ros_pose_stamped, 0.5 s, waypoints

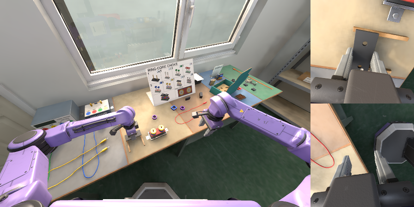R 413 -268 884, 0 0 -100, -98 -18 0, 51. L 430 143 781, 0 0 -100, -91 -41 0, 39. Base. Head 0 47. Camera 130 0 1394, 68 0 -73, 0 -100 0
right_pose: {position: {x: 0.4135, y: -0.2681, z: 0.8837}, orientation: {x: 0.770, y: -0.639, z: 0.003, w: 0.001}}
right_gripper: {position: 0.0507}
left_pose: {position: {x: 0.4299, y: 0.1430, z: 0.7810}, orientation: {x: -0.839, y: 0.543, z: -0.001, w: 0.000}}
left_gripper: {position: 0.0390}
base: {forward: 0.0000, left: 0.0000, turn_left: 0.000}
head: {pan: 0.001, tilt: 0.821}

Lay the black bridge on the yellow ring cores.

right_pose: {position: {x: 0.4133, y: -0.2682, z: 0.8836}, orientation: {x: 0.770, y: -0.639, z: 0.003, w: 0.000}}
left_pose: {position: {x: 0.4550, y: 0.0994, z: 0.8676}, orientation: {x: -0.839, y: 0.543, z: -0.001, w: 0.001}}
left_gripper: {position: 0.0334}
head: {pan: 0.003, tilt: 0.820}
